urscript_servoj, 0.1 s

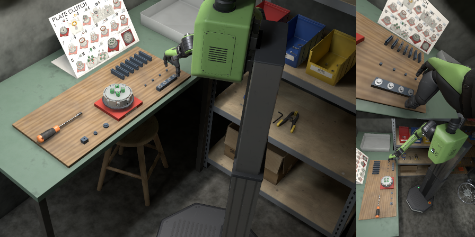R joints -35 46 103 -48 73, 295 -453 928, -1 -3 -100, 77 -64 1, 50, tips 16 2 125, 15 90 126, 6 43 74, -10 40 66. Torso joints 931. Base. Camera -66 1304 2317, 13 -71 -69, -98 -21 4
servoj([-0.6025, 0.8068, 1.7932, -0.8297, 1.2810])
rq_move(122)
set_thumb([0.016, 0.002, 0.125])
set_index([0.015, 0.090, 0.126])
set_middle([0.006, 0.043, 0.074])
set_ring([-0.010, 0.040, 0.066])
set_torso([0.931])
set_base([0.000, 0.000, 0.0000])

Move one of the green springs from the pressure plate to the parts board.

servoj([-0.5028, 0.7063, 1.8401, -0.9051, 1.1113])
rq_move(158)
set_thumb([0.016, 0.013, 0.125])
set_index([0.015, 0.079, 0.126])
set_middle([0.006, 0.043, 0.073])
set_base([0.000, 0.000, 0.0001])
